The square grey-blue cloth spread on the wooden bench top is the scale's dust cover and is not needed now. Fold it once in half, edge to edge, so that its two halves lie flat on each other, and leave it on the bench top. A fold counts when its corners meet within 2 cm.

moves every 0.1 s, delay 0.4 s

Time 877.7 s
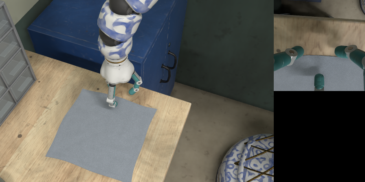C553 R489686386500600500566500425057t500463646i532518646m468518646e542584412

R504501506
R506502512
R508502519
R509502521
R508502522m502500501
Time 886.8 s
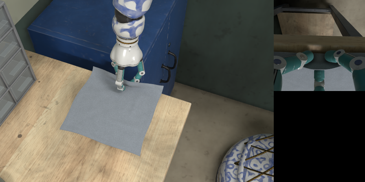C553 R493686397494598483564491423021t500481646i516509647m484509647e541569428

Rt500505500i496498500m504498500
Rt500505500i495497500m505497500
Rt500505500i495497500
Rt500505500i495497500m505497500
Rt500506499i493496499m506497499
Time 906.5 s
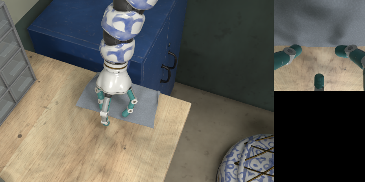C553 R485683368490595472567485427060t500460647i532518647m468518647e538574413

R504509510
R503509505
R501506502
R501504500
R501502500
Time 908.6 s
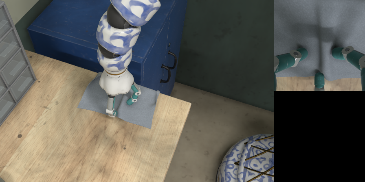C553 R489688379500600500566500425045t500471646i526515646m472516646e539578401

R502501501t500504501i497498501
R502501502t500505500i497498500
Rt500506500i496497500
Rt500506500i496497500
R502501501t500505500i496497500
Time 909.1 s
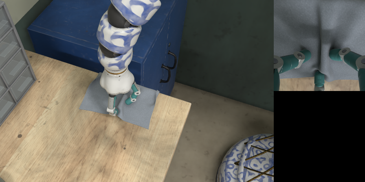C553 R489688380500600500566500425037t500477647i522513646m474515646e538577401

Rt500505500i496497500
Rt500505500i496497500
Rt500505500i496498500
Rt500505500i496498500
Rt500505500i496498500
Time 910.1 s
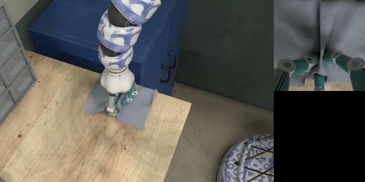C553 R489688380500600500566500425020t500492647i512507647m472516646e538576401

Rt500512493i486491491m514492495
Rt500520487i475485482m525486489
Rt500525483i470481476m528484485
Ri471481477m519489489
Rm512493493
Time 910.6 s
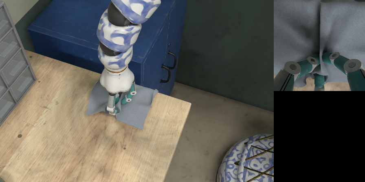C553 R489687380500600500566500425017t500495648i510507648m472516647e538576401

hold
hold
hold
hold
hold
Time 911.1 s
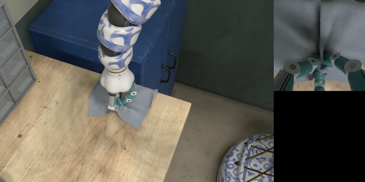C553 R489688380500600500566500425002t500497647i509508647m489507640e538576401

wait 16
R500498495496500501500
R499495491492500503500
R497494486489500504500
R496495483488500504500
R494497480488500504500i471480477
R493498478488500504500
R493499477488500504500
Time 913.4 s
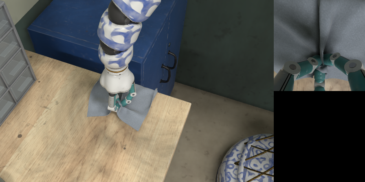C553 R489687378498600495566498425002t500497647i509508647m489507640e538575402

R493499476487500504500
R493499476487500504500
R493499479487501505500
R495500482487500505500
R496500485488500505500e506519518
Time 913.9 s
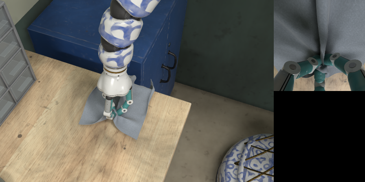C553 R486686369493598479566489426002t500497647i509508647m489507640e538575407

R497500491491500503500e504515514
Re502509508
hold
hold
R501499500
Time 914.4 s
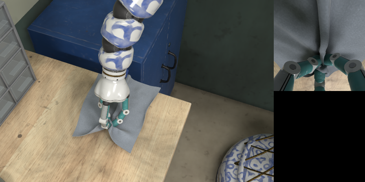C553 R483686361487592463567481429002t500497647i508508647m489507640e540582412

hold
hold
hold
hold
hold
hold
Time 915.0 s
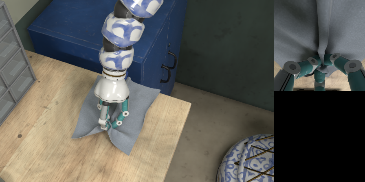C553 R482686360486591460567479429002t500497647i508508647m489507641e540584414

hold
hold
hold
hold
hold
hold
hold
hold
hold
hold
hold
hold
hold
hold
hold
hold
hold
hold
hold
hold
hold
hold
hold
hold
hold
hold
hold
hold
hold
hold
hold
hold
hold
Rt500524484
hold
hold
Rm512492493
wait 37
R500500496t500522485i472481478m511493493
R499501493t500501497i490491493m497501502
R498500492t500467504i525511503m471516508
R499498493t500440501i548525500m455526507
R499496494t500444500i548527500m458524504
R500498496t500456496i537521496m474515498
R500501495t500467493i528514494
R500501495t500477494i522510494
R500500496t500484495i518507495
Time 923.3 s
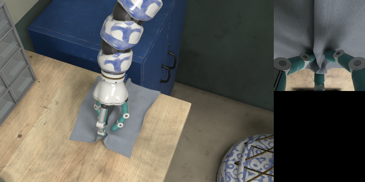C553 R482686358486591460567479429044t500475649i524515649m468519648e540585412

R500499497
Rt500499499i507501498
Rt500509503i502498500
Rt500513505i498497502
Rt500512505i489493505m505497501
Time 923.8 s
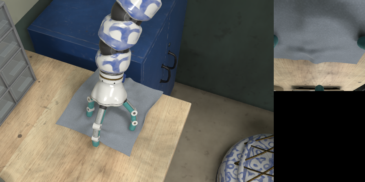C553 R481685356487591460567479429131t500421643i564538644m442533646e540585411

Rt500514504i480489506m512493502
Rt500518503i472485505m521488501
Rt500522501i468482501m525485498
Rt500515500i479488499m517490498
Rt500512498i488493497m510494497
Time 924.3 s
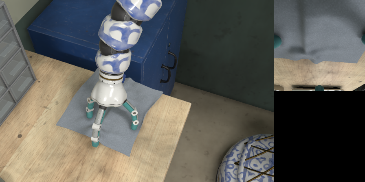C553 R481684356486591460567479429127t500429646i568538644m443533647e540585411

Rt500487498i518510499m479512500
Rt500480499i525514500m473516501
hold
Ri512507499
Ri508504499
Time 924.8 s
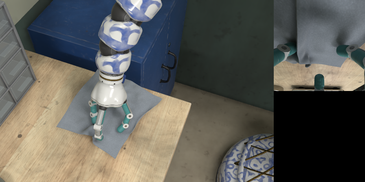C553 R481685356487591460567479429065t500453648i533519647m469518646e541585411

Ri507503499
hold
Ri506502499
hold
hold
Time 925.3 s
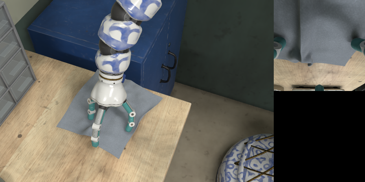C553 R481684356487591460567479429116t500433647i555533647m442533647e540585411

hold
R502492499t500506500i498497500m504498500
R501486499t500513500i490493500m510494500
R498485502499502501500i489493500
R496491505498505501500i489494500m510494500
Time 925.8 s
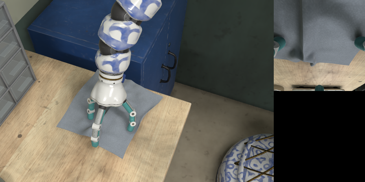C553 R481684356487591460567479429119t500433647i559535646m442534647e540585411

R493495508497507501500t500503500i489494500m510494500
R491496509497507501500t500502500i489494500m510494500
R490496509497507501500t500504500i489494500m510494500
R491497508498507501500t500507500i489494500m510494500
R494497505498505501500t500509500i490494500m511494500
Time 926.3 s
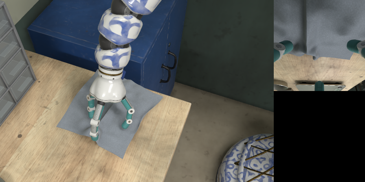C553 R480680357484590459565479427094t500445647i548528646m453527647e540580412

Rt500512500i490494500m511494500
Rt500512500i490494500m511494500
Rt500512500i490494500m511494500
Rt500512500i490494500m511494500
Rt500512500i490494500m511493500
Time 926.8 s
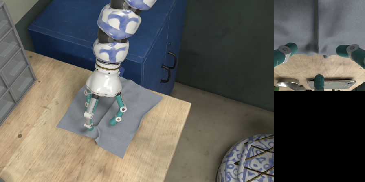C553 R476679360479588458558477422064t500454647i533519646m468518647e539579415

Rt500512500i490494500m511493499
Rt500512500i490494500m506497499
Rt500512500i495498500m506497499
Rt500511500i495498500
R501500499t500504498i493496497m507496497
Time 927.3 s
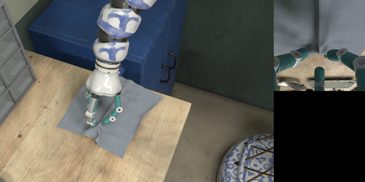C553 R476679360479588458558476422029t500473647i518510647m484509647e539579416

R501500498t500511494i482489490m517490490
Rt500504499i496497498m503498499
Rt500509497i491496495m508496495
R501499500t500502500i498501499m502500499
Rt500498501i500501501m499501501
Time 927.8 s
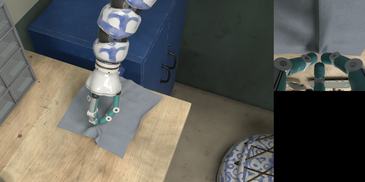C553 R476679360479588458558476422004t500488646i508505646m493504645e539579416

Rt500498502i503502502m496502502
R501503499m497502502
R500510498
R499516496
R499518497e503525494
R499517497
R500514499
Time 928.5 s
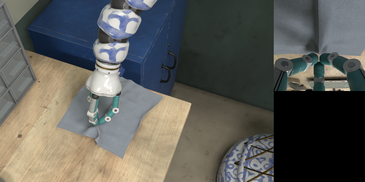C553 R476680360479588458558476422004t500489647i509504646m491504646e539580416

R500509499
R501505500
hold
hold
R502500499t500486500i511507500m490506500
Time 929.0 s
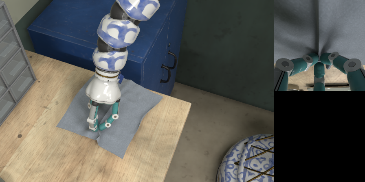C553 R475686359480588458558476422005t500489647i509505647m491505647e541589414

R502499498t500470499i525514499m480512500
R501497498t500461498i538522497m473516500
R501497498t500464498i537521496m477513500
R500498499t500469498i530517496m486508500
R500499498t500479499i521510497
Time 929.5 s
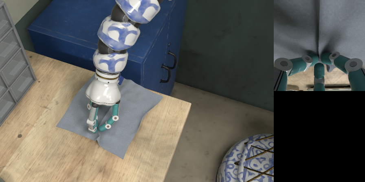C553 R475687358479588458558476422013t500486645i512507646m487507647e541590413

Rt500491501i508503500m502499499
Rt500510503i487491503m511494498
Rt500523501i473483501m521488494
Rt500531497i463477495m528484489
R502501498t500525496i471483493m522487491
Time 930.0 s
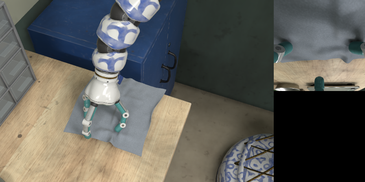C553 R474685358479588458558477422090t500444643i551531642m462522647e541589413

Rt500513498i485492497m511494497
Rt500504501i498499502m501500503
Rt500479506i524514508m470517510
Rt500479505
hold
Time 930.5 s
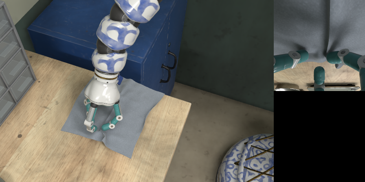C553 R474686358479588458558477422021t500474641i516509639m490506637e541589412

hold
Rt500493500i505502500
Rt500493500i505502500
Rt500492500i505502500
R501502500i505502500
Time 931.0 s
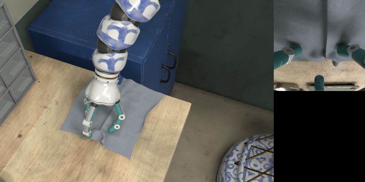C553 R475685358479588458558477422066t500460646i535521647m463521647e541588413

R501503500t500494501
Ri505501501
Rt500494501
hold
R502504500t500494501
R502504500i505500501
hold
Rt500485501i513504501m493505500
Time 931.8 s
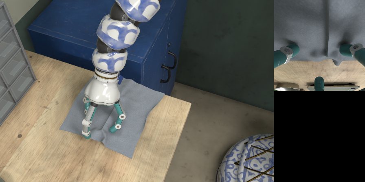C553 R474685358479588458558477422073t500456646i538523646m461522647e541589412

Rt500477500i520508500m488507500
Rt500475499i522509499
Rt500477498i522509498
Rt500482498i520507498
Rt500486499
Ri516504498
Rt500492500
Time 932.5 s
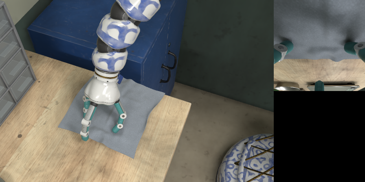C553 R474684358479588458558477422096t500443646i546528647m451528647e540588412

Rt500500501i504499501m502499500
Rt500509501i493493501m506496500
Rt500514500i486489501m512493499
Rt500517500i481486500m515491499
Ri487489500m509495499
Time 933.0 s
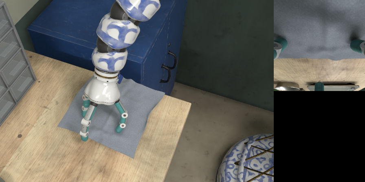C553 R474684358479589459558478422106t500436646i553533646m450529647e540587412

Rt500511500i494495500
R503505496t500508500i498498500m501499500
R503504496t500509500i498498500m502499500
Rt500507500i499499500m501499500
Rm501500500
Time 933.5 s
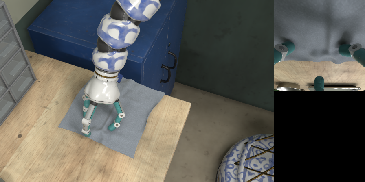C553 R474685359478589459559479422073t500449646i536521646m464521646e540587412

Rt500503500
hold
hold
R503502499t500502501
R504500502499499499500m499500501
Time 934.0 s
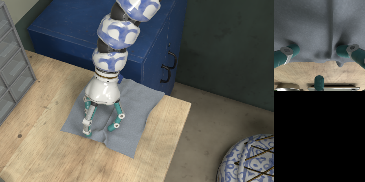C553 R474685358478589459558478422066t500456646i534520646m465520646e540588412

R505500505499497499500
R505499506499497499500
R504495505m501500500
R503490503t500500501
R501490501
R501493500t500491500i509506501m492505500
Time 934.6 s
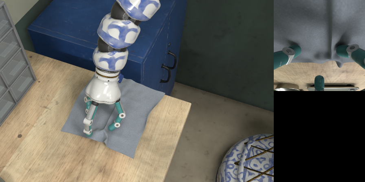C553 R475685359479588458559477423064t500459646i534519646m464520647e540587414

R501497499500499500500t500483500i516509501m485508500
Rm486508500
hold
Ri504502499
R503502499
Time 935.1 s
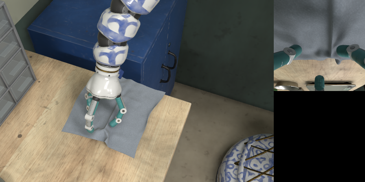C553 R476683360480588457560477424067t500458647i535520646m464521647e540585416

R505506498
R507508498
R505506498
hold
hold
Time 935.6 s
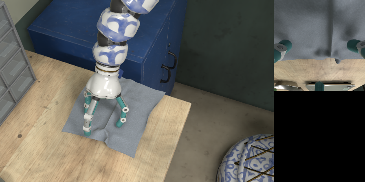C553 R476683360481588457561477424099t500443647i550529647m450529647e540585416

Rt500496500i505503501m497502500
R502503499t500487499i512507500m491505500
Rt500485499i515508500
Rt500485498i516508499
Rt500489498i515506499
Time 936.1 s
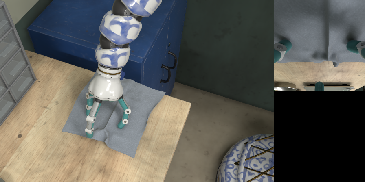C553 R477684360481588457561477424098t500442647i549528646m450529647e541586416

Rt500492498i514504498
Rt500494499i514503498
Rt500496499i514501497
Rt500497500
Rt500499500
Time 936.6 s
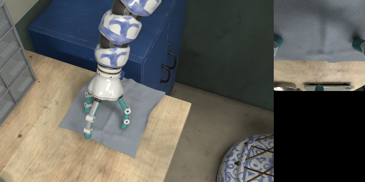C553 R477684360481589458561477424120t500428646i555536648m442534647e540586416

Rt500505502i503497500m503498501
Rt500511502i494493502m508496501
Rt500515502i488490502m512493501
Rt500516502i486488502m513493501
Ri489489501m507496500
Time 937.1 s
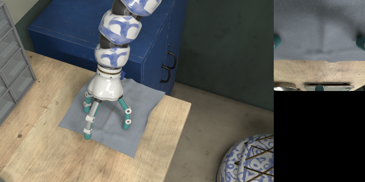C553 R477684360481589458561477424125t500427645i560538647m442534647e540585415

Ri496494500m502499499
Rt500505500
Rt500505499i502498499
R502502498t500503500i503499500m497501500
R501497498t500492501i511504501m489506501
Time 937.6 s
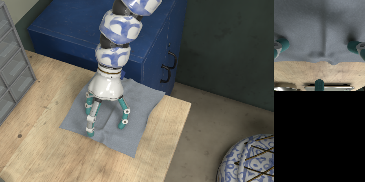C553 R477684360480589458561478424096t500439647i547530648m455526648e540585416

R501490499t500482502i520510501m479512501
R502483502t500477499i523511499m481511500e498481506
R503481505t500485499i518509497m485509498e497476507
Rt500492498i508504498
Ri502501499
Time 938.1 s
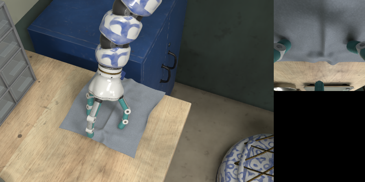C553 R477684360481589458561477424105t500438648i551531648m448530648e540585416

hold
hold
hold
hold
hold
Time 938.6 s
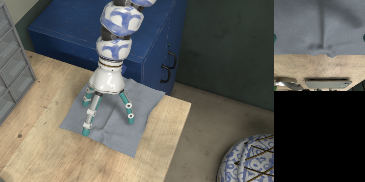C553 R478679361480588457561477424142t500418646i571541646m430541647e540578418

R504498507502500499500t500511500i490494500m509495500
R507496514504500498500t500513500i489494500m510494500
R511495523507500497500t500512500i490494500m509494500
R514495529510499496500t500508500i490494500m509495499
R518497535512499495500t500506500i490494500m509495499
R519498539513499494500t500505500i490494500m509495500
R520499542514499494500t500505500i490494500m510494500
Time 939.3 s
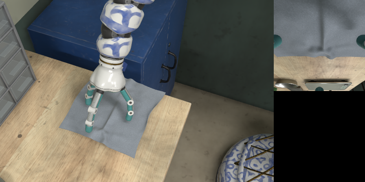C553 R480678365482590460561478424124t500430646i560535647m439535647e539574418

R523502544515498493500t500507500i490494500m511494500
R521501544516498493500t500508500i490494500m510494500e498483498
R522503542516498493500t500509500i490494500m510494500e502492502
R521505540515499493500t500509500i489494500m510494500e503499505
R519506536513499494500t500508500i495498500m509495500e504506508
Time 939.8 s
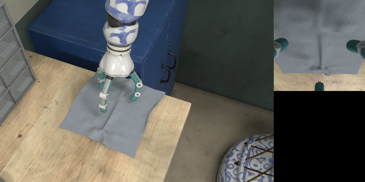C553 R487678382489596476561487421096t500439647i546526647m453527647e538562418

R515506531511499495500t500508500i495498500m504498500e504508510
R513508524509499496500t500512500i497498500m503498500
R509512516t500502500m503498500
R504515508t500508498i487492496m514492496
R502516502t500502499i497499499m502499499
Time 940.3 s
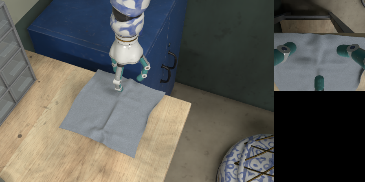C553 R495680397497600494561497421070t500451647i535520647m466520647e539560419

R501514499t500511498i489494497m510495497
R500510499t500502501i506504502m494504502
R500507500
R500504503
R500502506
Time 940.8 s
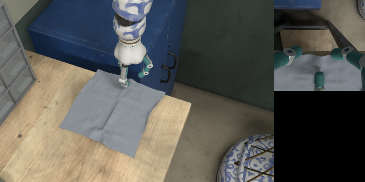C553 R498686403500600500562500421050t500461646i526515645m473515645e539565421

R499502509m496501501
R499502510
R499502508
Rm498498501
hold
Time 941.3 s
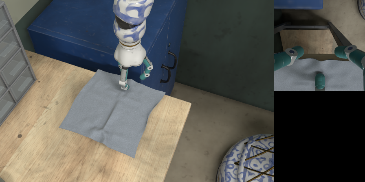C553 R497688404500600499562500421057t500463646i532518647m469520646e539568423

Rm499497501
R501501500
Rm499496501
R501501501
R502501502
R503501504m500497501
R503501505
R503502505
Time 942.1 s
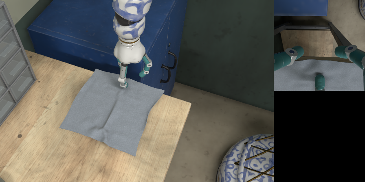C553 R497688406500600499562499422058t500463646i532519647m467519646e539568424

Rm502498501
Rm503498501
R502502501m504498501
hold
Rm504498500
